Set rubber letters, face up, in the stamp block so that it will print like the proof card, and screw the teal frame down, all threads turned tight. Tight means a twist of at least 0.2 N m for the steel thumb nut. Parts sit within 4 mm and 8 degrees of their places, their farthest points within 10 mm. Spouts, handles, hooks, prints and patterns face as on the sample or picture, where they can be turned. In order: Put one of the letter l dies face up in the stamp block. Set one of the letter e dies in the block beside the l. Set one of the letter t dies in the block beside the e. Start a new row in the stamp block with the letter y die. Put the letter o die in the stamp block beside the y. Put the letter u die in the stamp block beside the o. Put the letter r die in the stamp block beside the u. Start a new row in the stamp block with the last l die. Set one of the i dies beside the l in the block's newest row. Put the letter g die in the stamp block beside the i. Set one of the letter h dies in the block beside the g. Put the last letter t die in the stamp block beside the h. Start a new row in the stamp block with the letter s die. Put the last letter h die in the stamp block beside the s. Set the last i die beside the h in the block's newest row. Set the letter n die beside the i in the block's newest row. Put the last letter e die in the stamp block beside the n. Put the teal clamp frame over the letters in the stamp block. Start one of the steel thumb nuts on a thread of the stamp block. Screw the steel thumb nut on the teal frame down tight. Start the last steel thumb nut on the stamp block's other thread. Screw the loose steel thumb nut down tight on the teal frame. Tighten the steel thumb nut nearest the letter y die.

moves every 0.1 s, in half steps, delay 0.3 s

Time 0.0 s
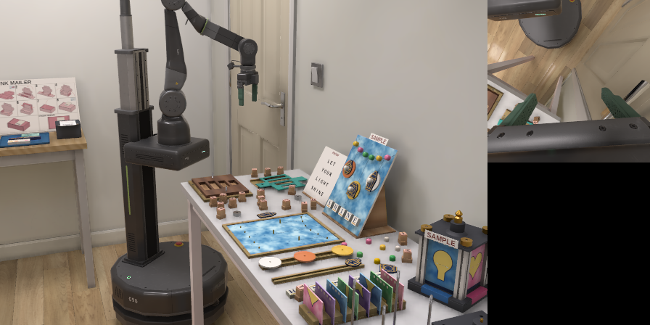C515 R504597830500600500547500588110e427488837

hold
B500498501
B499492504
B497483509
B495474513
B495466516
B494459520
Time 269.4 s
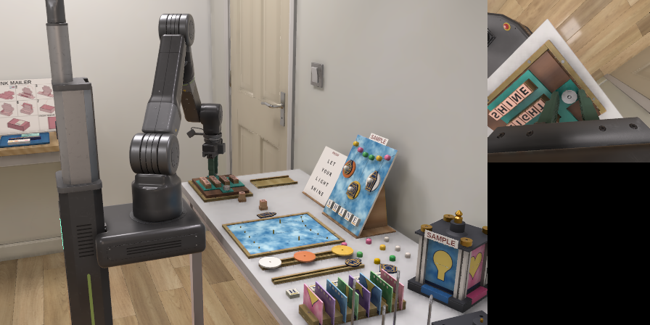C515 R471647738500600500525500597032e447513691

R518478445500496500500
R529486419500492500500
R536492401500490500500
R537496392499490498500
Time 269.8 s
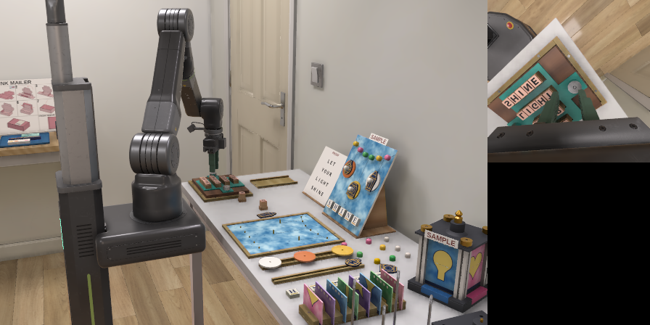C515 R474642730500600500522500598032e448508685

R535502397499490498500
R531506410498492501500
R523512433498494501500
R514520458
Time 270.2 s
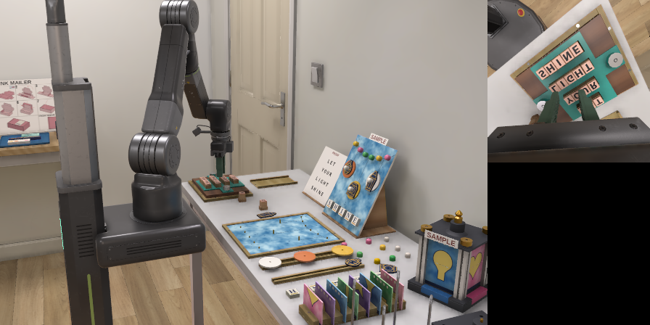C515 R481642710500600500515499599032e453502674

R507526478
R502526490
R501520497
R500514500
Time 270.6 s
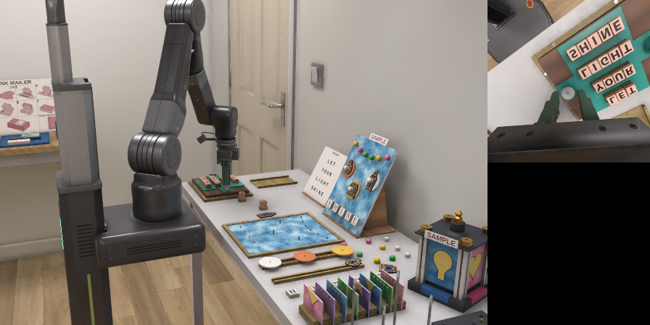C515 R484647700500600500512500599032e457503674

R499508498500500500468
R499502498
hold
hold
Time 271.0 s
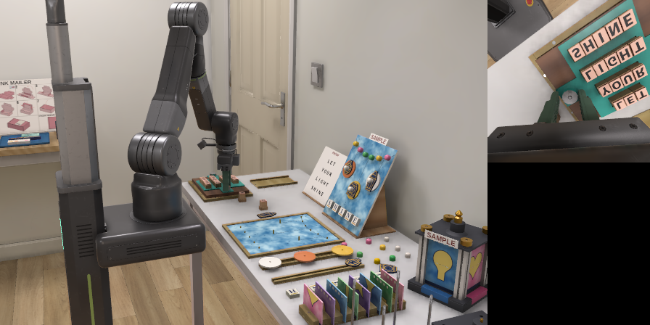C515 R484649700500600499512501599032e458505677

hold
hold
hold
hold
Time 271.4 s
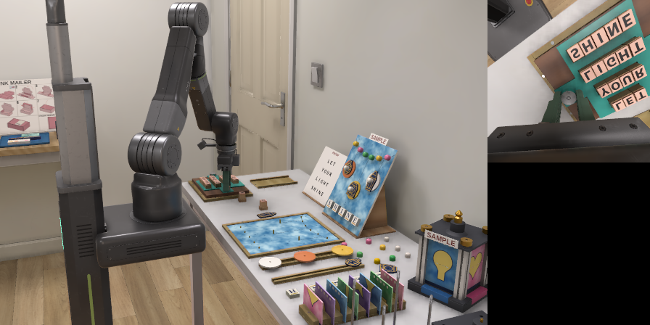C515 R484649700500600500512500599024e458505677

R499498494500534500500
R499498494500564500500
R500498496500550500500
hold
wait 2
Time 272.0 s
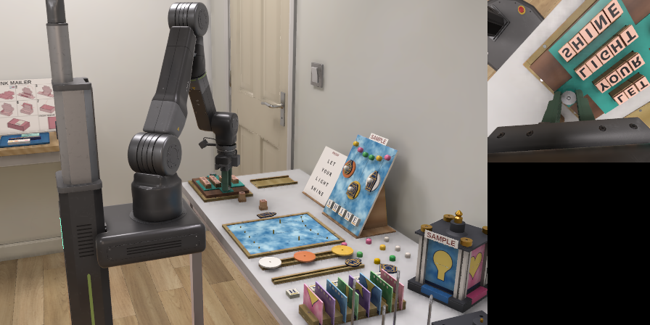C515 R484649700500600500538500592024e458505677

R500498496500538500500
R500498496500566500500
R500498496499550498500
hold
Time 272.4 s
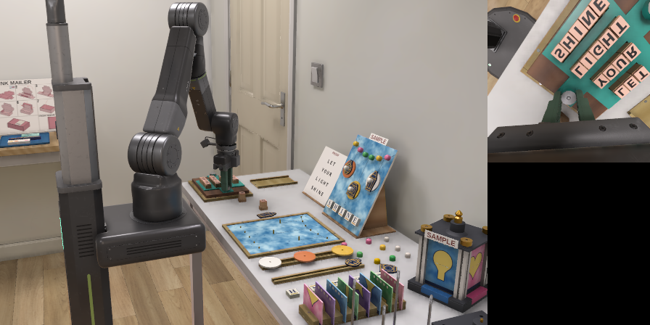C515 R484649700500600500544500590024e458505677

hold
hold
R498498496501512502500
R498498496501520502500
